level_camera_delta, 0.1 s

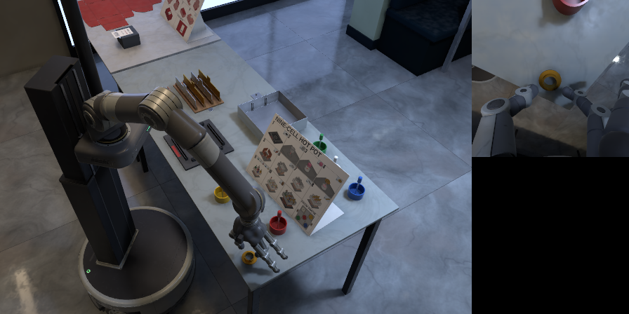R 46 1330 802, 3 100 -2, 85 -3 -53, 45, tips 0 -35 176, 30 125 157, 0 33 178, -30 124 157. Base. Camera 2199, 0 73 69, 100 0 0

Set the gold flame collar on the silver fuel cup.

R500517500500500499501t500500500i500500500m500500500r500500500 B500500500
